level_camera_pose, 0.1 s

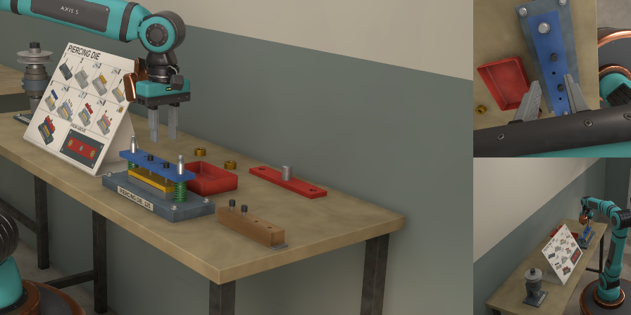R -146 436 1664, 1 100 1, -79 2 -62, 35. Base. Camera 590, 1 28 96, 100 -3 0
R464609666501600501421502438035 B500500500

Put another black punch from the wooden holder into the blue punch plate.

R476609655500600500421501438035
